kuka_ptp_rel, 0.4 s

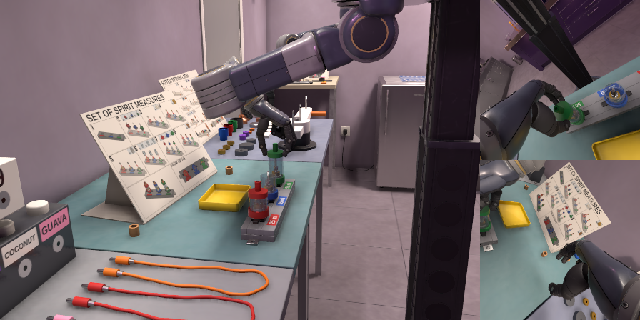R joints 90 92 -101 120 90 -43 -6, 393 -268 183, 0 0 -100, 82 57 0, 53, tips 15 13 124, 24 80 125, 6 81 125, -10 40 66, -22 39 59. L joints 6 70 -87 83 107 -95 -97, 300 -34 125, 0 0 -100, 100 9 0, 37, tips 14 -20 125, 24 -72 125, 6 -72 126, -10 -43 56, -22 -42 51. Torso joints 658. Base. Camera 98 1115 447, 24 -93 -28, -97 -24 -4

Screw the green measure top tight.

R: GRIP(53.0)
L: PTP_REL {A1 1.65, A2 -0.83, A3 0.37, A4 1.30, A5 -0.42, A6 1.82, A7 3.73}
L: GRIP(46.0)
L: SET_thumb({thumb_x 0.1, thumb_y 8.6, thumb_z 0.2})
L: SET_index({index_x 0.3, index_y -6.6, index_z 0.1})
L: SET_middle({middle_x -0.1, middle_y -6.5, middle_z 0.2})
